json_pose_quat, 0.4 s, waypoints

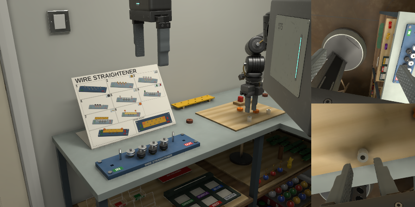R 65 -552 72, 0 0 -100, -78 -62 0, 34. L 457 107 443, 0 0 -100, 50 -87 0, 110. Base. Camera 396 734 554, 8 -94 -33, -100 -7 -3
{"right": {"position": [0.065, -0.552, 0.072], "rotation": [0.001, -0.900, 0.435, -0.001], "gripper": 0.034}, "left": {"position": [0.457, 0.107, 0.443], "rotation": [0.002, 0.966, 0.257, 0.000], "gripper": 0.110}, "base": [0.000, 0.000, 0.000]}

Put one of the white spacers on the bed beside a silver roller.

{"right": {"position": [0.067, -0.553, 0.031], "rotation": [0.000, -0.900, 0.436, -0.001]}}
